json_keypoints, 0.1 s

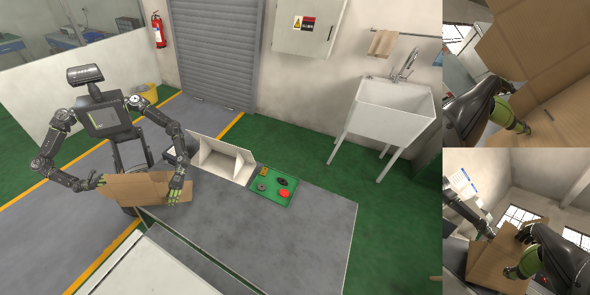R 533 14 898, 37 84 -39, 18 34 92, 71, tips 15 4 124, 20 90 126, 4 89 125, -12 90 121, -28 92 108. L 712 280 844, 38 -40 -83, -78 34 -52, 71, tips 14 6 125, 22 -60 125, 4 -101 125, -13 -101 122, -28 -100 104. Base. Camera 1412 352 1825, -69 23 -69, 35 94 -3
{"right": {"points": [489.0, -87.1, 944.9, 525.1, -1.5, 856.5, 541.7, 29.7, 939.9], "thumb": [15.3, 3.7, 124.4], "index": [20.3, 89.6, 125.5], "middle": [4.1, 89.1, 125.3], "ring": [-12.5, 89.7, 121.4], "little": [-27.6, 91.6, 108.4]}, "left": {"points": [665.7, 327.4, 944.7, 675.9, 295.4, 820.8, 747.3, 264.6, 868.1], "thumb": [14.1, 5.8, 124.6], "index": [22.2, -59.5, 125.4], "middle": [3.9, -100.9, 125.4], "ring": [-12.6, -101.4, 121.6], "little": [-28.2, -100.5, 104.5]}, "base": [0.0, 0.0, 0.000]}

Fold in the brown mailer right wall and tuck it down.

{"right": {"points": [488.1, -71.7, 946.7, 512.7, 15.9, 856.1, 543.5, 43.6, 937.0], "thumb": [15.4, 3.8, 124.5], "index": [21.3, 90.5, 125.5], "middle": [4.0, 89.4, 125.3], "ring": [-12.5, 89.8, 121.4], "little": [-27.6, 91.7, 108.4]}, "left": {"points": [662.8, 326.4, 926.4, 673.9, 293.8, 802.1, 746.7, 261.5, 853.1], "thumb": [10.9, 10.2, 123.2], "index": [22.2, -58.8, 125.2], "middle": [4.0, -101.3, 125.4], "ring": [-12.6, -101.1, 121.5], "little": [-28.1, -100.6, 104.4]}, "base": [0.1, -0.1, 0.000]}
